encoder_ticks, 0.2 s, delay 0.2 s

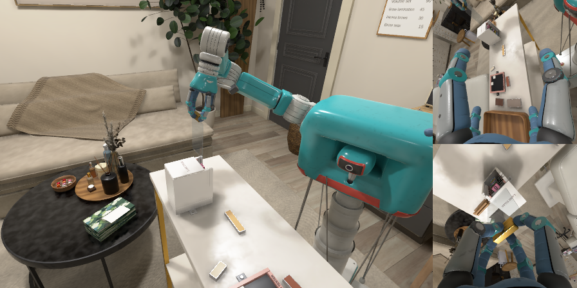R joints 107 76 -64 85 -83 109 -128, 497 -380 316, 26 -9 -96, 91 -30 28, 7, tips 0 -12 122, 26 0 122, 0 9 122, -25 0 122. L joints 70 65 -7 109 -60 89 -100, 389 195 349, 16 -77 -61, -98 -17 -5, 126, tips 0 73 123, 73 0 123, 0 -73 123, -73 0 123. Torso joints 363. Base. Camera 964 146 599, -64 -60 -48, -69 72 1
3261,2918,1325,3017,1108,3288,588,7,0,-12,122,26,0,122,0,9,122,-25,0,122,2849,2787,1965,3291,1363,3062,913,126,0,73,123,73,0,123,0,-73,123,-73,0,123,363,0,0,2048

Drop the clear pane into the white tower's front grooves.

3287,2906,1287,3026,1126,3268,613,0,0,12,104,-10,0,99,0,-26,90,11,0,99,2848,2787,1966,3292,1363,3062,913,126,0,73,123,73,0,123,0,-73,123,-73,0,123,363,0,0,2048
